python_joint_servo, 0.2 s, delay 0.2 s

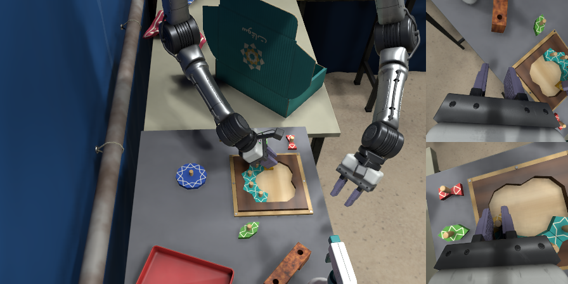R joints -6 0 -29 74 42 -52 100, 290 46 41, 5 67 -74, 100 -7 0, 19. L joints 8 26 -28 81 52 -44 140, 484 201 123, 42 -48 -77, -75 -66 0, 32. Torso joints 745. Base. Camera 1063 -152 997, -66 2 -75, 3 100 0
right.servo_j([-0.106, -0.005, -0.499, 1.298, 0.726, -0.909, 1.754])
right.gripper.move(0.019)
left.servo_j([0.137, 0.449, -0.487, 1.422, 0.913, -0.767, 2.436])
left.gripper.move(0.032)
torso.move(0.745)
base.move(0.000, 0.000, 0.000)

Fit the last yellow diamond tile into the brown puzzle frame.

right.servo_j([-0.134, 0.004, -0.495, 1.391, 0.690, -0.953, 1.810])
